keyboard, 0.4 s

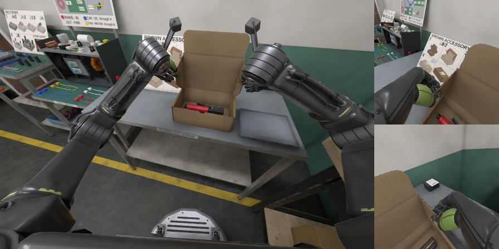R 213 238 447, -23 70 68, 95 0 32, 0, tips 17 40 124, 20 56 125, 4 53 124, -12 59 121, -28 52 110. L -43 243 515, 53 70 47, 66 1 -75, 0, tips 17 -39 124, 22 -54 126, 4 -51 124, -13 -56 120, -27 -51 110. Base. Camera 443, 0 74 67, 100 0 0

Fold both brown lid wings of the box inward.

R> a20 f24 s22 i4 j1 thumb -2 -1 1 index 0 1 1 L> d7 f24 s29 i3 l3 thumb -1 -1 0 middle 0 -1 1
